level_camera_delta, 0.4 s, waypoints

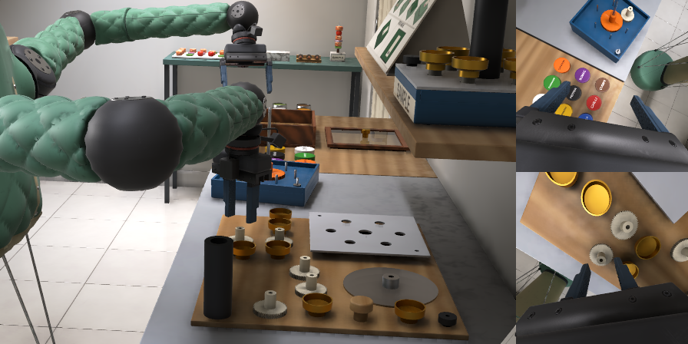R -19 473 1384, 0 100 0, 76 0 -65, 44. L -18 346 2052, 9 87 -48, -98 0 -19, 110. Base. Camera 547, 1 27 96, 100 -3 0

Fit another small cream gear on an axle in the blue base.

R500535501500500501500 L500500500 B500500500
